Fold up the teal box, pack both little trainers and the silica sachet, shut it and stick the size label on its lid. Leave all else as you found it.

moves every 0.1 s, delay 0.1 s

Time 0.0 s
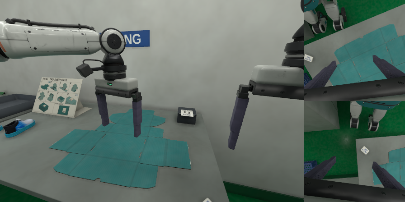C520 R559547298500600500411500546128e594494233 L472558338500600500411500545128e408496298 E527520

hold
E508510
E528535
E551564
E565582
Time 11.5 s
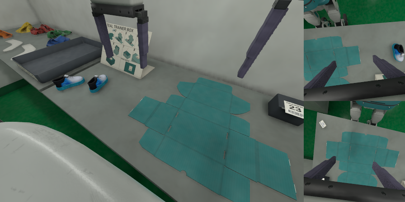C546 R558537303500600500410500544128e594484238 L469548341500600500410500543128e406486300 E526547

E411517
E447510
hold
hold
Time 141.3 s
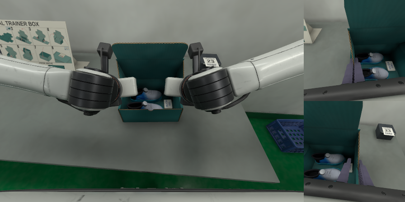C551 R524584334502571571600505493024e593510293 L470584333495571570599495512002e399527293 E500552

R515453480493491494500
R526453493489484491508
R531454502486480490500
R527455506486478489507
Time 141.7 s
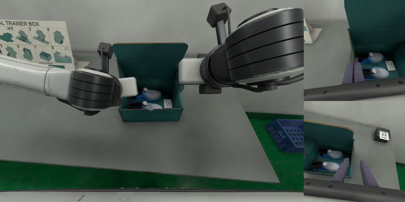C551 R532563326498579562599495509040e610502276 L470584333495571570599495512002e399527293 E500552

R517461512486475488500e510495485
R508469517486473487507e493491501 L500501500
R501474521487471486500
R497476523488470485508
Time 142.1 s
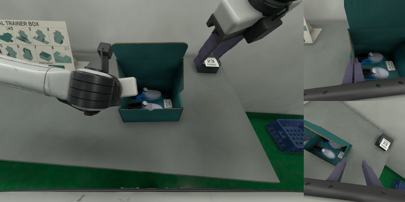C551 R539548331494589544589485542054e611500273 L470584333495571570599495512002e399527293 E500552

R493479524489470485500 L500501500
R487481524491470486515
R476486525494469488500
R465490525497468490513
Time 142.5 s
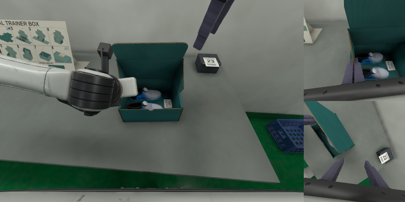C551 R535539341498597526557480580077e596496283 L470584333494571570599495512002e400527293 E500552

R457495522498469492500
R452498519499473494500
R446504513500481496500
R442509507501488498500
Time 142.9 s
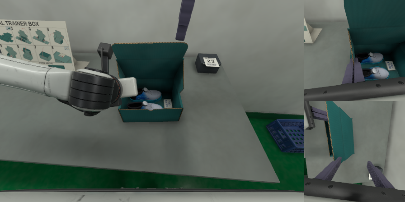C551 R517536350500598520513480597090e573495292 L470584332494571570599495512002e400527293 E500552

R440511504501492499500
R444511502501495499500
R465507501
R488503501
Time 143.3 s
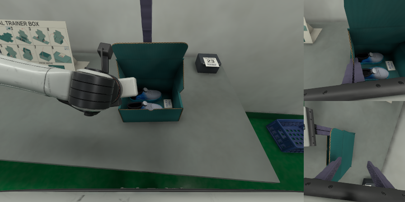C551 R492540352500598520499480598090e549497295 L470584332494571570599495512002e400527293 E500552

R500500501501500501500
R501500501
R500500500
R500503495
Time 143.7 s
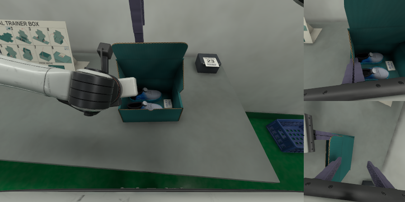C551 R489541352500598521499479598090e546498294 L470584333495571570599495512002e400527293 E500552

R501505490
R501507488
R500507488
R500510489e510498500
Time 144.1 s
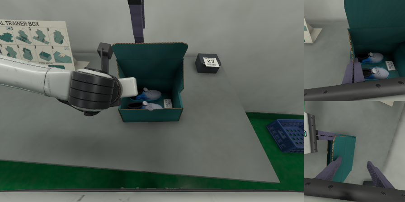C551 R489543349500598522499478598090e550498295 L470584333495571571599495512002e400527293 E500552

R500513489
R500516490
R499519492
R499520495
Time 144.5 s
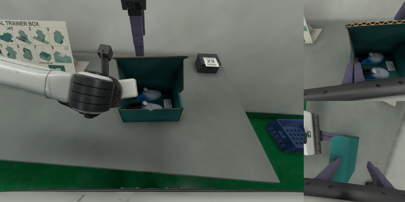C551 R489547344499598521499479598090e554497295 L470584333495570571599495512002e400528294 E500552

R499521498
R500522497
R500522495
R499521498
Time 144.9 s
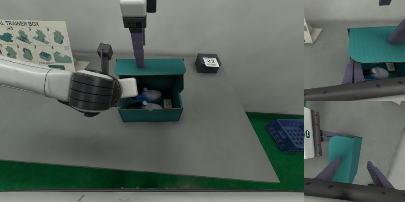C551 R489554342500598521499479598089e557500297 L470584332495570571599495512002e400527294 E500552

R500519505
R500517511
R500515512500500499460
R500511505501500499460
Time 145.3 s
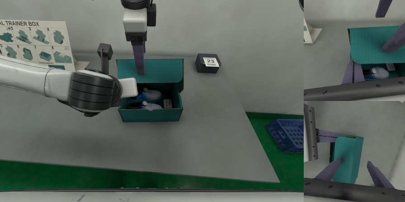C551 R489561343499598521499479598090e557503298 L470584333495570571599495512002e400527294 E500552

R501507498501500500460
R501507496
R501505497502500500465
R501504497 L502501497500501498500
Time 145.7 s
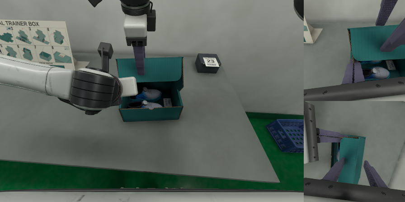C551 R489564342499598519498481598057e558504299 L469584333493571570599496514002e400527294 E500552

R500504494
hold
R499502498500501499497
hold
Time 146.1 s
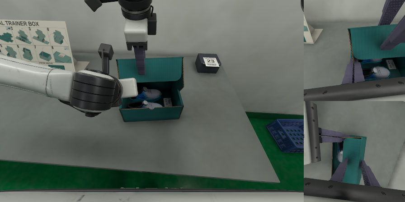C551 R489565340499598521498479598045e560504298 L470584333493570571599496513002e400527294 E500552

R499502499500500500500
hold
hold
hold
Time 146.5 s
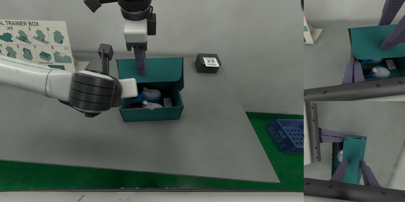C551 R489565340500598522498478598044e559503298 L470584333494570571599496513002e400527294 E500552

L502500500499500498522
hold
hold
hold
L499500500
